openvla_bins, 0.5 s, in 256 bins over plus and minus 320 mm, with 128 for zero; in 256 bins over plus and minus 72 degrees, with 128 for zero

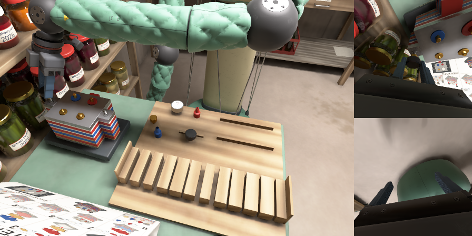R -100 126 1564, 46 43 78, -10 -84 53, 110. L -370 -79 659, -33 81 49, 63 57 -52, 35. Base. Camera 1441, -1 -67 -74

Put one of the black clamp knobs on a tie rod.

128 128 128 128 128 128 255 129 128 128 128 128 128 69 128 128 128
